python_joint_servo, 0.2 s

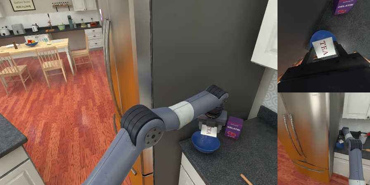R joints 32 53 38 8 74 -34, 641 -331 138, 29 -3 -96, 0 -100 3, 66. Torso joints 413. Camera -21 -292 696, 78 37 -50, 40 -91 -6
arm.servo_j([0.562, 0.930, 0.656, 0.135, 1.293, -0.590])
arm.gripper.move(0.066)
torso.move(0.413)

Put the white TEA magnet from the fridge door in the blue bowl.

arm.servo_j([0.544, 1.005, 0.607, 0.112, 1.318, -0.523])
arm.gripper.move(0.055)
